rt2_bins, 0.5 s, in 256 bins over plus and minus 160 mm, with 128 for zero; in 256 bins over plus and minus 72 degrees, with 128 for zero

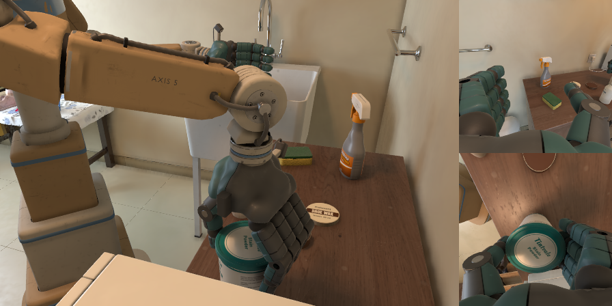R 296 -656 109, -1 0 -100, 51 -86 0, 94, tips 0 -62 180, 43 58 184, 14 58 184, -14 58 184, -43 58 184. L 643 -65 240, 49 -87 -8, -87 -50 0, 125, tips 0 77 181, 43 -74 184, 14 -74 184, -14 -74 184, -43 -74 184. Camera 82 -1032 523, 38 80 -47, 90 -44 -1

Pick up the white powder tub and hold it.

0 168 165 170 128 128 128 125 128 128 128 128 128 128 128 128 128 128 128 128 128 128 128 128 129 128 128 128 128 49 128 128 128 128 128 128 128 128 128 128 128 128 128 128 128
